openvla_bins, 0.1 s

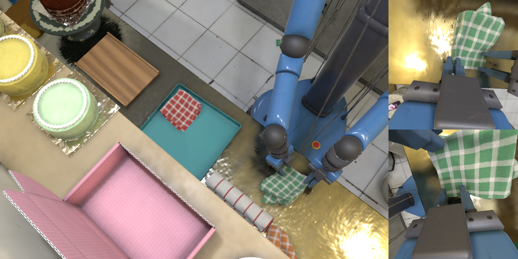R 339 146 1244, 34 56 76, -69 69 -20, 34. L 416 188 1186, -27 59 76, -69 -67 27, 9. Base. Camera 2078, -5 -33 -94

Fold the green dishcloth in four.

128 128 128 128 128 128 64 128 128 128 128 128 128 14 128 128 128
